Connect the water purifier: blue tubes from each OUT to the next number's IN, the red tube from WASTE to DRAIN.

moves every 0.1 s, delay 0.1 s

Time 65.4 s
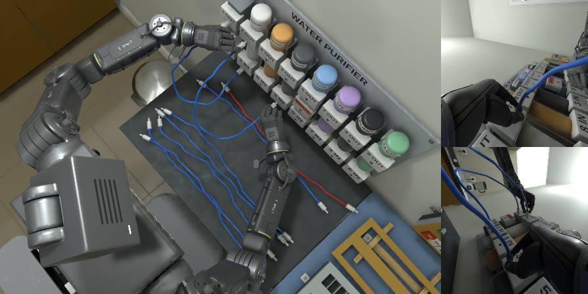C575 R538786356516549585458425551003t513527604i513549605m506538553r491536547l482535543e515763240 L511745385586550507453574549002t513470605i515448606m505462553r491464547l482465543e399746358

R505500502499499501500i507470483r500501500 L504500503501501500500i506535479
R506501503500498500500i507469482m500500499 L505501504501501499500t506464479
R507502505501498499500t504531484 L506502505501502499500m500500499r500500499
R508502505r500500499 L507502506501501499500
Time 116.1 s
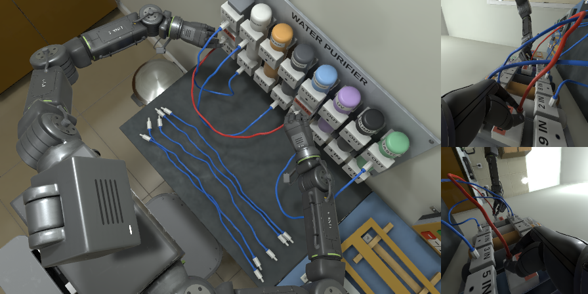C575 R550764341513561578447438557004t514527605i514549606m506538553r491536547l482535543e553729224 L498765399578561516444557560004t513473605i513451606m506462553r492464547l482465542e394736365

hold
R502501499502495499500t501518494i502483493 Lt502480493i503519492
R503502499503490497500t501520493i502481492 L501500500t503479492i504521491
R505502500503490497500t501520492i502480491 L502500501
R505502501502494497500 L504501502500501500500i498521490
R505501503502497498500i499479491 L505501504t503479492
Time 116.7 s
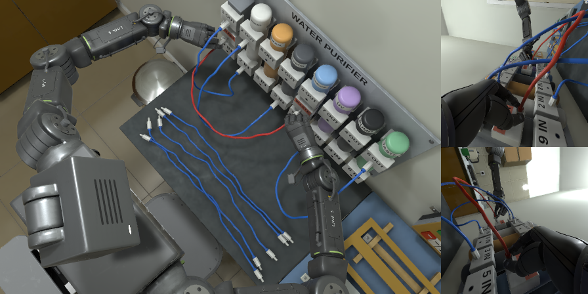C575 R551765341508559580441438551003t515527605i518549606m506538553r491536547l482535543e553728226 L499765399578561516444557560004t513473605i515451606m506462553r492464547l482465542e394736365

R506501505 L505502506501502499500i503521491
R506501506501499499500 L506502506
R507502506 L507502506
R507502504 L506502505
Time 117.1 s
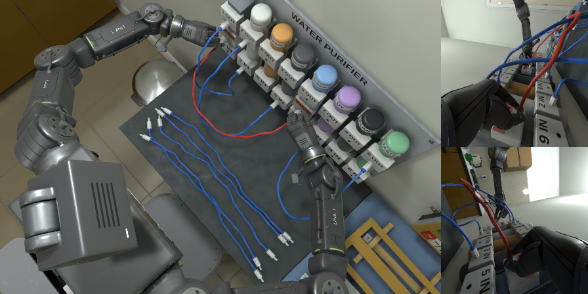C575 R552765342506557582438438548002t515529604i513550606m506538553r491536547l482535543e553728229 L500765400579560514446557562004t514473605i514451606m506462553r492464547l482465542e398737366

hold
R504500502499501501500 L503500501500498501500
R501499500499502501500t499518494i504479491 L501499499499497501500
R500499499499502501500 L500499499
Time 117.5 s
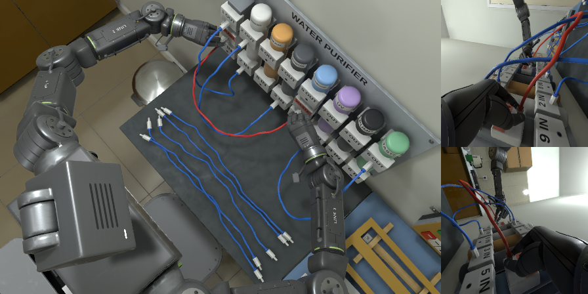C575 R552765342506557582438438548002t516529604i513550606m506538553r491536547l482535543e553728229 L500765400579560514446557562004t514473605i514451606m506462553r492464547l482465542e398737366

hold
hold
hold
R504502502503500496500t501527487i506471484 L502500501499500502500t503471486i505529484
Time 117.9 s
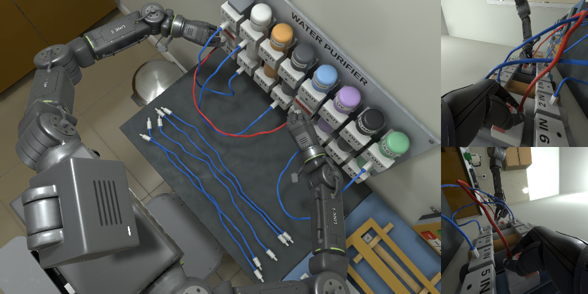C575 R552765342506558581439438549003t515528605i513550606m506538553r491536547l482535543e554728228 L500765400578560515444557560004t514473605i514451606m506462553r492464547l482465542e396736366

R507503504506499493500t502532483i508466480 L503500502498500503500t504466482i506534479
R509504505506498493500i507466479 L504500503498500503500t504465482i507534479
R512503506504497496500t500532483 L504501504
R513503508503498498500 L505502504
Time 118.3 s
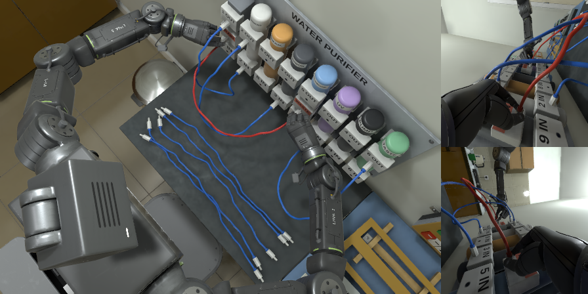C575 R552765342508554584435439545002t517529604i513550606m506538553r491536547l482535543e552730229 L500765400577563514443557559003t513472605i514451606m506462553r492464547l482465542e397735366

R514503509502498498500t501531483 L505503504
R514503509 L505504504
R511503508 L505503505
R505502504498505502500 L505502505500501499500
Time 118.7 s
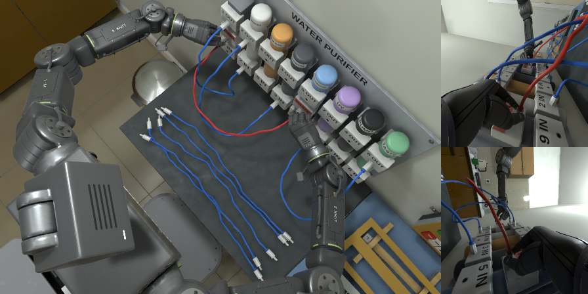C575 R554765343506551586432439541000t519532603i514552606m506538553r491536547l482535543e552730232 L500764400577563514443557559003t514472605i513451606m506462553r492464547l482465542e398735367

R500501501496509504500 L506502507501503498500
R500501501496508504500 L507502509502504498500
R502502502 L509503510502504498500
R503502503 L510503511502503499500
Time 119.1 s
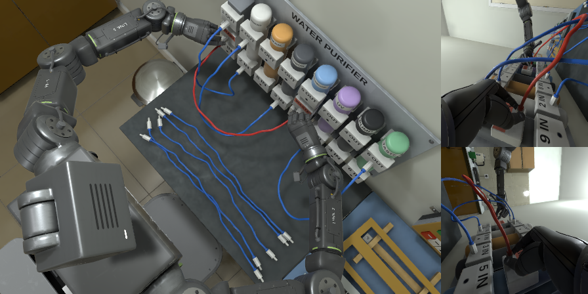C575 R553765343510553584436439547001t517531603i514552606m506538553r491536547l482535543e552730229 L500765400578561512446557562003t515472605i513451606m506462553r492464547l482465542e400736367

R504503504499501501500 L511504511501502499500
L510504510501501499500
L509504509
R503502502t502531483 L505502504499495502500
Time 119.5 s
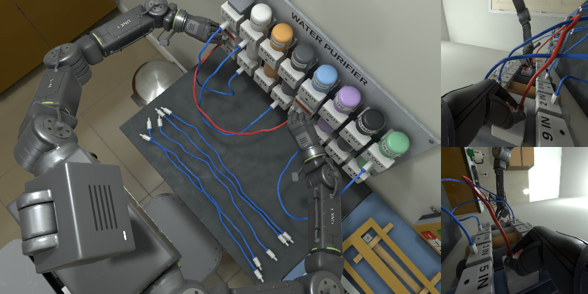C575 R553765343511554583437439548001t517531603i513551606m506538553r491536547l482535543e552730229 L501764402580560509450557565003t517472605i514451606m506462553r492464547l482465542e404736367

R501500500500500500500 L501501498497491504500
L501500497497492504500
hold
hold
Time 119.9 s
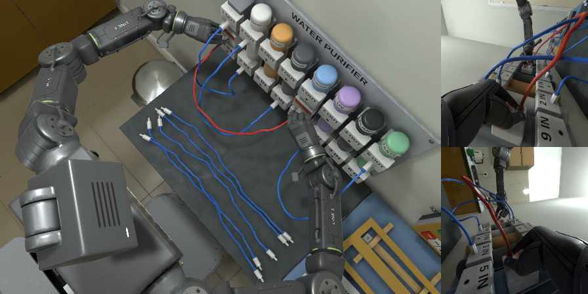C575 R553765343510554583437439548001t517531604i513551606m506538553r491536547l482535543e552730228 L501764401577562513444557560003t515472605i513452606m506462553r492464547l482465542e399735367

hold
R499499498t503531483i507465480 L500500498500499500500
R498499497499501501500 L499500496499498501500
L498499496t504465481
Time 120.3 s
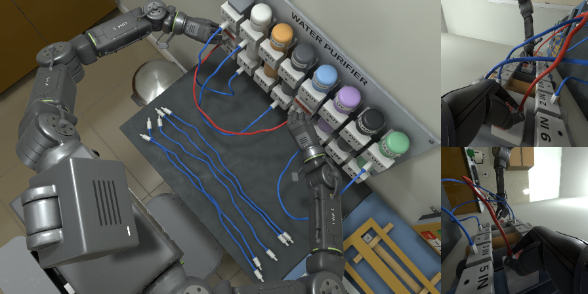C575 R553765343511554583437439548001t517531604i513551606m506538553r491536547l482535543e552730228 L501764401577563514443557559003t514472605i513452606m506462553r492464547l482465542e398735367

R498499497
R498499497500501500500 L499499497500500500500
Rt504532482 Lt507465481
hold
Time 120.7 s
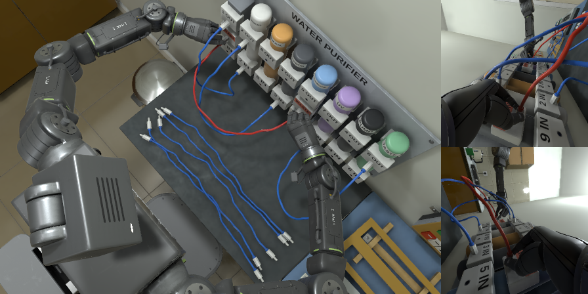C575 R553765343511555583438439549001t516530604i513551606m506538553r491536547l482535543e552730227 L501764401576563514442557558003t513472605i513452606m506462553r492464547l482465542e396735367

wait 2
R499499498t504525487i506473487 L499500498t505472487i505526486
R500498498t501509497i501490497 Lt502490497i502510497
R498496493t500499500i500501500 L495496496t500501500i500499500
R497492487t500499500i500501500 L489492495t500501500
R496490483t500499500i500501500 L485489494t500501500i499499500
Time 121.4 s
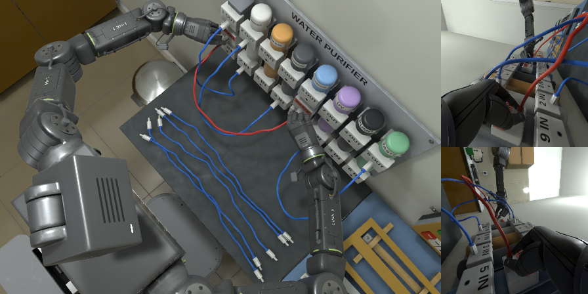C575 R553765343511555583438439549003t516529604i513552606m506538553r491536547l482535543e552730226 L500764401576563514442557558005t513474605i514450606m506462553r492464547l482465542e396735367

R496489482t500498500i500502500 L484488494t500502500i499498500
R497493488t499494500i500505499m500500502r500500501l500499502 L490492496t500505500i500494500m500502503r500500502l500501503
Rt498494500i500504499m500500504r500500503l500498504 L496496498i500494499m500501503r500501503
Ri500502499m500498505r500499503l500499503 Lm500501506r500502506l501502505
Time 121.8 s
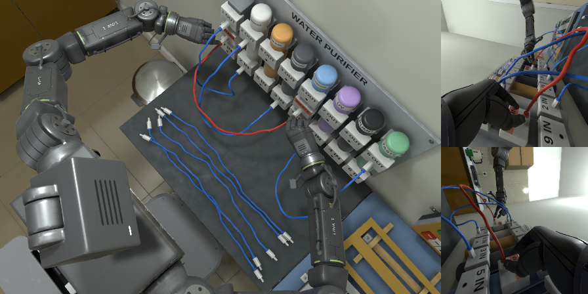C575 R551761337511555583438439549008t515526604i513556606m506538554r491536548l482534544e553728220 L495761399576563514442557558009t513476605i513447606m506463554r492464548l482466544e390732366

Rm500499506r500498505 Lt499501500r500500504l500501503
Rt499499500i500499500m500499504r500499503l500500501 Lt499500500m500500502r500500502
Rr500500503l500500501 Lm499500502r500500502l500500501
Rm499500502r500500502 Ll501500502
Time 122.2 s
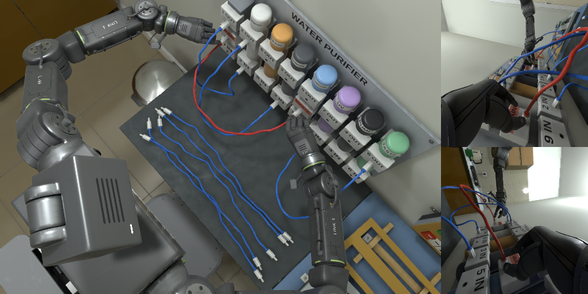C575 R552762337511555583438439549011t514522604i513557605m506536560r492534552l481533547e553728220 L496761399576563514442557558013t513478605i513443605m506463559r492465552l481467547e390732367

R499499498l501500501 Lt500499500r500501503l501500502
R499499498l501500501 L500499498i500501500m500500502
Rm500501501r500500501l500500501 Ll500500501
Rl500500501 Lm500500502
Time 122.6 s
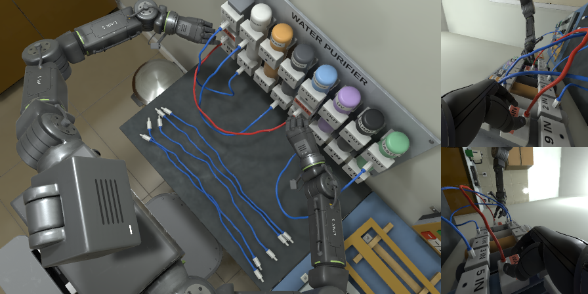C575 R552762337511555583438439549011t513522604i513556605m505536561r492534554l482533548e553728220 L495761399576563514442557558012t513478605i513443605m505464560r492466555l482467549e390732367

Rl500500501 L500499498
Rl500500501
Rr500499501
R500499498t499503500i500495500l501499501 L498500499t500494500i500504500e501504497
R499499495500502499500 L495500499500499498500
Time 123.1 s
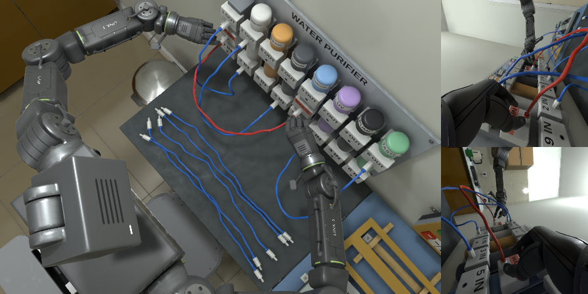C575 R551762337511555583438439549011t513522604i513556605m505537562r492534555l482533549e553728220 L496761399576563514442557558011t513477605i513444605m505464562r492466555l482467550e390732367

R498500490499505498500t499503501i500495500 L490501499501498497500t500494500i500504500
R497501485498507497500t500503501i501495500 L485502499501497495500t500495499i500505500
R497502479497510496500t500503500i500495500 L479503498501496494500i500505500
R496503472496513495500t500505500i500496500 L474504499500495492500t500499500
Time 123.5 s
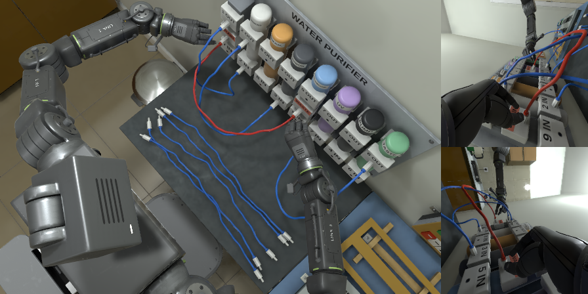C575 R551762333519556580440442555004t513526605i513549606m505537562r492533556l482532550e552729214 L491761399579559517443559557000t513469604i513450605m505464562r492466555l482467550e386734363

R496504463495514493500t500503499i500498499 L470504499499494491500t500495499i500504499
R495503451494514492500t501508498i501494498m500500499r500501498l500501499 L467505500497493489500t500500501i500501500
R495503441492512492500t500503500i500500501m500500501r500500499l500501500 L467505500496493489500t500498499i500503499
R494503435491510492500t500503499i500497499m500499500 L469504500495493490500t500495498i501507498m500500499r500500499l500500499
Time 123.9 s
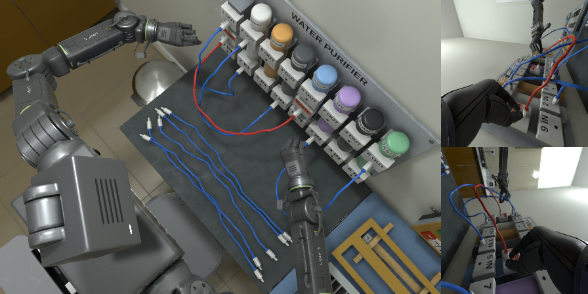C575 R550763319535559573446450567000t513532604i514545604m505537562r492534555l482533549e548731203 L482763399583551521446567552000t513468604i514453605m505464562r492466555l482467550e380736358

R495503434491508492500t500505498i501493497m500500498r500500498l500500499 L473503499495493492500t500501500i500500501m500500501r499500500l500500501
R495504434491507493500t500499501i500501500m501500500r500500501l500500501 L475505499494493493500t500502501i500498501l500500501
R493506436490507494500m500500501r500500501 L475508497495492497500m500500501r500500501l500500501
R490509440489507494500 L473512493497490502500i500499500
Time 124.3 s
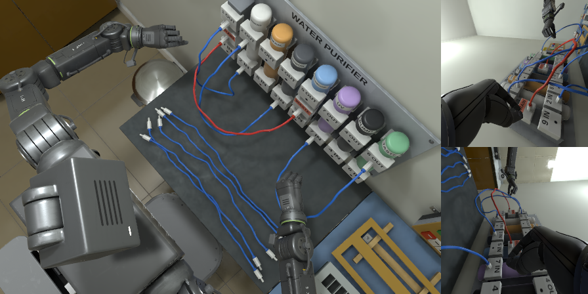C575 R549765293549563560450465579000t513532604i514545605m506536562r492534555l482533550e537723178 L471764400586544526449575541000t513468604i514454605m505464563r491466555l482467550e373740350

R488513447489508494500 L473516488500488508500
R488516457490509494500i500501500e480485475 L474519484502487513500
R488518468491509495500e484495484 L477521483504487516500
R489518479493508496500 L481521483505488518500
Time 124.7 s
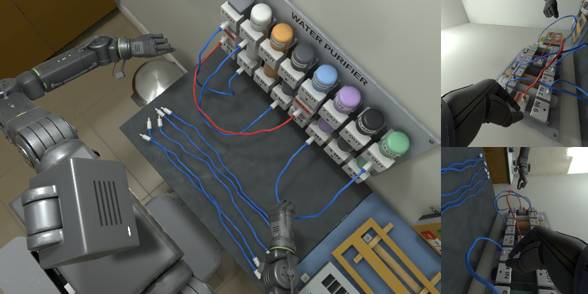C575 R545769278558566548455477586000t513532605i514546605m505536563r492534556l482533550e531717169 L462770396576553537436569534000t513468605i514453606m505464563r492466556l482467550e365738343

R489517486494508498500 L484521483505489519500
R489517490494507498500 L486521483505489520500
R489517491494507498500 L487521484506489520500
R489517492494507498500 L487521483506490520500
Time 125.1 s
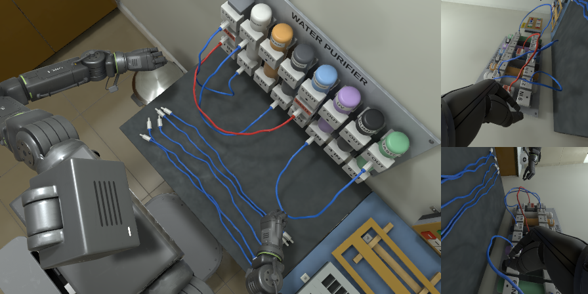C575 R541776272564567537463485592000t513532605i514547605m505536563r492534556l482533550e526720166 L456778391556566551417550527000t513468605i514453606m505464563r492466556l482467550e357732338

R489517492494507498500 L487521484506490520500
R489516493495506498500 L487521483505490520500
R489516493495506498500 L487521484505489520500
R490517493495507499500 L487521484505489520500
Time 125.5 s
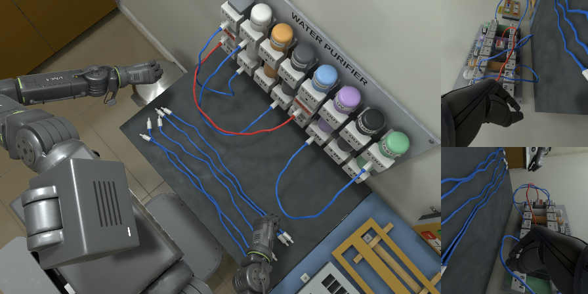C575 R538782269569568527470492595000t513532605i514547605m505536563r492534556l482533550e521726166 L450786386532572561405526518000t513468605i514453606m505464563r492466556l482467550e354726339

R490517493494508499500 L487522483505489520500
R490518493494509498500 L488522482505488520500
R490519493495510498500 L490523481505487518500
R490520494495513498500 L492523478505484516500
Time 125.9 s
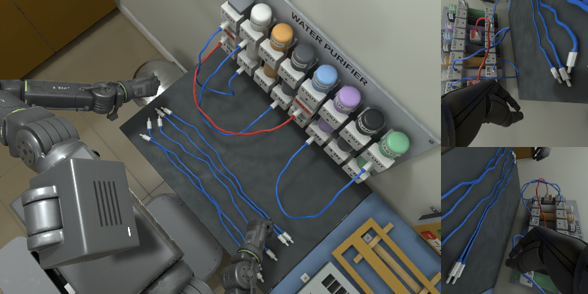C575 R535788267572568515480500598000t513532605i514547605m505536563r492534556l482533550e515733167 L445794380505572569400502505000t513468605i514453606m505464563r492466556l482467550e355725342

R490521495496516499500 L496522475506482513500
R491521496497519499500 L502520472506481509500
R493520497498521499500 L507517471505480504500
R495519498499523499500e459530521 L512513471505480499500
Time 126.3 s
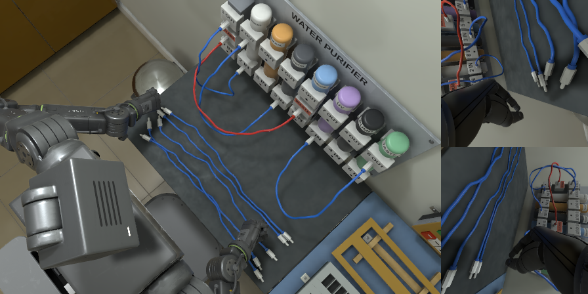C575 R531796264574567494504504600000t513532605i514547605m505536563r492534556l482533550e498747171 L443803370477566572403487480000t513468605i514453606m505464563r492466556l482467550e361744329

R497517500500523500500e462527525 L514510472505480495500
R498515502500523500500 L517508473505481492500
R499514503501523500500 L518506475505482490500e528527459
R500514503501523500500 L519506475505482490500e529524459
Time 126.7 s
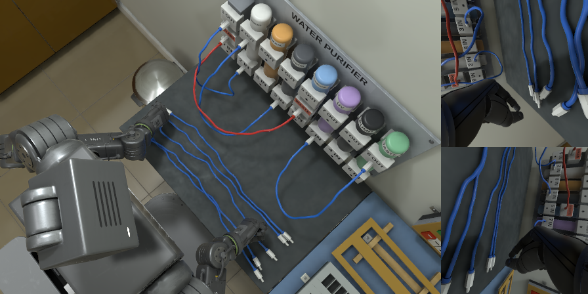C575 R530802264570567474532504595000t513532605i514547605m505536563r492534556l482533550e485756181 L449806360465564568410497457000t513468605i514453606m505464563r492466556l482467550e371757312

R502514503501523500500 L519506477504482490500e533521454
R505515505501523499500 L521506480504482491500e539520452
R511515509502522499500e477518541 L523507487502482493500
R519516514502519499500 L526510498500483497500
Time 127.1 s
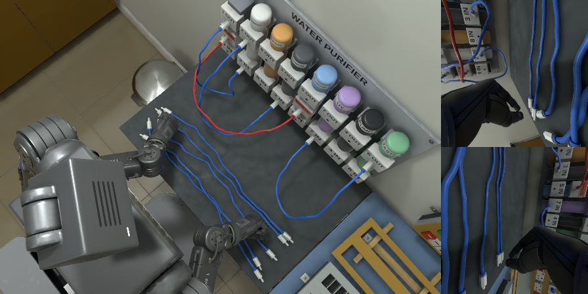C575 R532808265560567456557502582000t513532605i514547605m505536563r492534556l482533550e476763193 L456808353457565562422509438000t513468605i514453606m505464563r492466556l482467550e384764296

R526515518501516500500 L527512510497485500500
R530512520501511499500 L525512518495488503500
R528509518501507500500 L521509520494491504500
R522506514 L515507517495494504500
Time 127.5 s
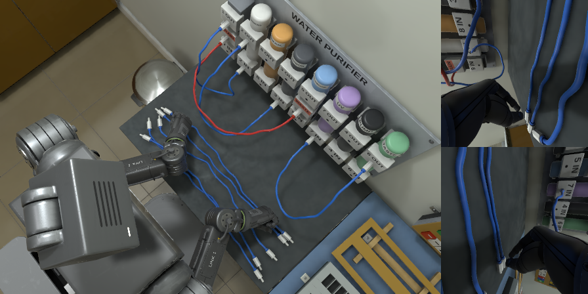C575 R540812270553567448569501572000t513532605i514547605m505536563r492534556l482533550e475767205 L463812356448567553433505426000t513468605i514453606m505464563r492466556l482467550e397769295

R514504510501502500500 L509504512496496503500
R507502505 L504502506
hold
hold
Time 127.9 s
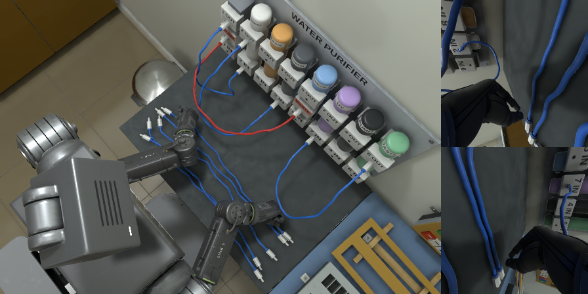C575 R545814274552567447571501570000t513532605i514547605m505536563r492534556l482533550e479769211 L467814360443567547436500423000t513468605i514453606m505464563r492466556l482467550e407770298

hold
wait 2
R500500500 L499500501
L499501501
hold
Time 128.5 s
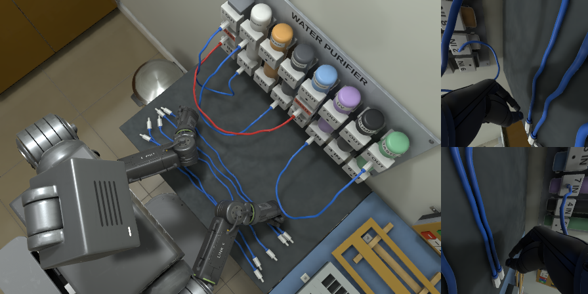C575 R545814274552567447571501571000t513532605i514547605m505536563r492534556l482533550e479769211 L467814361443567547436500423000t513468605i514453606m505464563r492466556l482467550e407770298

hold
hold
R501500499500500499500t500496500i499504500 L500500500t500504500i499496500
R502501497t500490500i499510500 L500501500t500510500i499490500
R504504495t500489500i499511500 L500503500t500510500i499489500
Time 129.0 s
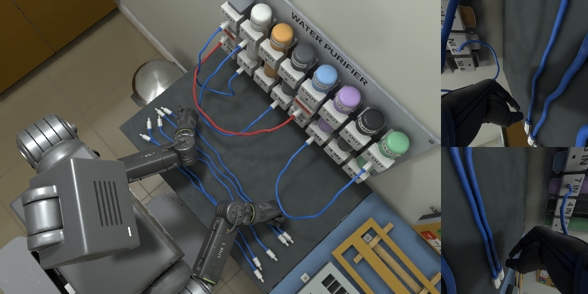C575 R546814274552567447571500571002t513528605i513550605m505536563r492534556l482533550e479769211 L467814361443567547436500423003t513472605i513450605m505464563r492466556l482467550e407770298

R505507494 L500504499t500508500
R504509496 L500506499
R502510498i500501500 L500508500501500500500
R500509499 L500509500
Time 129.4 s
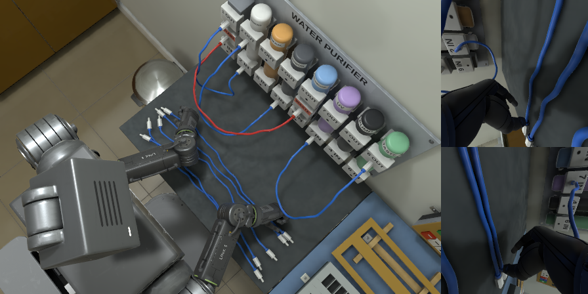C575 R547817272552567447571500571014t513521605i513558605m505536563r492534556l482533550e480769211 L467816361443567547436500423014t513479605i513442606m505464563r492466556l482467550e407770298

R499507500 L500509500
R500505501 L500507500
R501504502 L500506500
R504503504 L502504503
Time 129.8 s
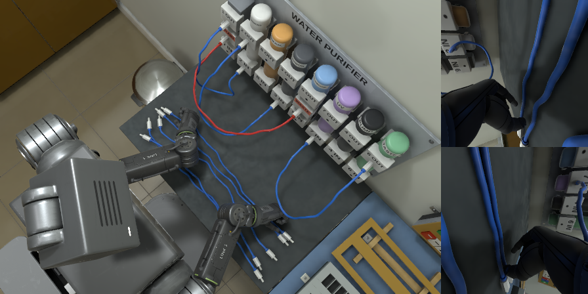C575 R547819272552567447571500571014t511520605i513558605m505536563r492534556l482533550e481769211 L467819361443567548436500423014t513480605i513442606m505464563r492466556l482467550e408770299

R506502506t502501500 L505502506
R508501508 L507500508
R509500508t503502499 L507499508
R506499506t504502499 L505498506
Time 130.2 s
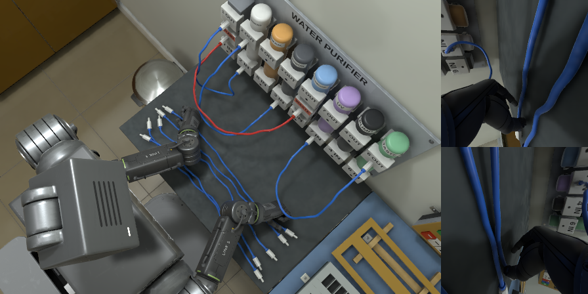C575 R550820275552567447571500570014t511520605i513558605m505536563r492534556l482533550e483770215 L469820363443567548436500423014t513480605i513442606m505464563r492466556l482467550e411771301

R503497503 L502497502
R499492500 L500491499
R498486497 L497486499
R501486493500500499500t501500501 L489486502
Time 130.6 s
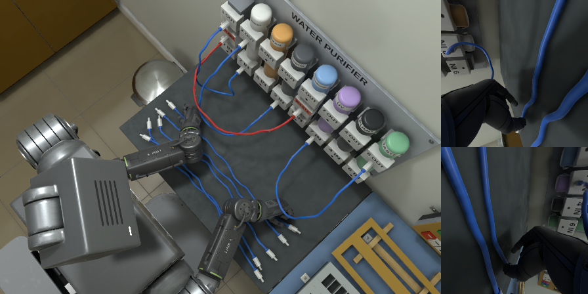C575 R551818276552567447571500571013t514521604i513558605m505536563r492534556l482533550e483770215 L470818364443567548436500423014t513480605i513442606m505464563r492466556l482467550e411771301

R506489489t499499501 L481489506
R509492486 L476492509
R509493486 L476493510
R506495490t499500500 L483496506
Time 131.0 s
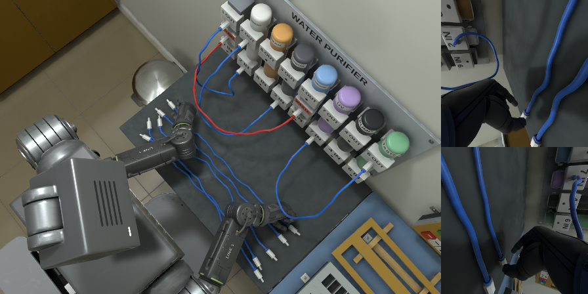C575 R553814272553567447571500571014t513520605i513558605m505536563r492534556l482533550e483769211 L463814367443567548436500423014t513480605i513442606m505464563r492466556l482467550e404770301

L490498503
hold
hold
hold
L500500501500501500500
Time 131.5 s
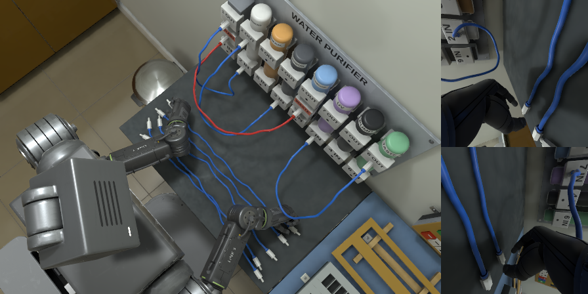C575 R554814270553567447571500571014t513520605i513558605m505536563r492534556l482533550e484769210 L460814368443567548436500423014t513480605i513442606m505464563r492466556l482467550e402770301

L500500501500503500500
L501501503500506500500
R499501499 L501502503500507500500
R500505499500498500500 L500505504500507500500
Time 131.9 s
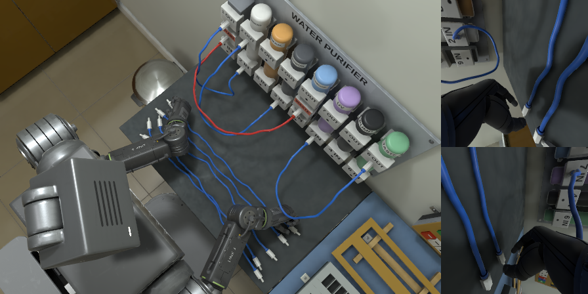C575 R554814270553567447571500571014t513520605i513558605m505536563r492534556l482533550e484769210 L461814369445567551432500427014t513480605i513442606m505464563r492466556l482467550e400770302

R500509500500496500500 L500507503500507500500
R500512500500495500500 L500510502500505500500
R500513500500495500500 L500512501500503500500
R500511500500496500500 L500511500
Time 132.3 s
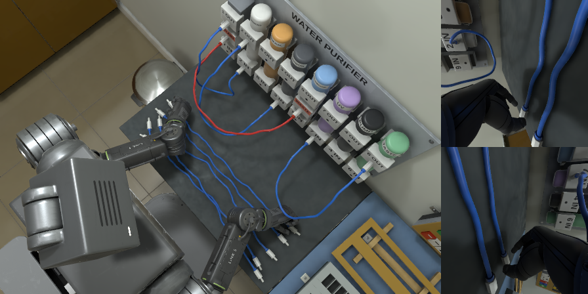C575 R554818271555566450567500574014t513520605i513558605m505536563r492534556l482533550e485769209 L461818370449566554427500431014t513480605i513442606m505464563r492466556l482467550e399769304

R500507500 L499508500
R500504500
hold
hold
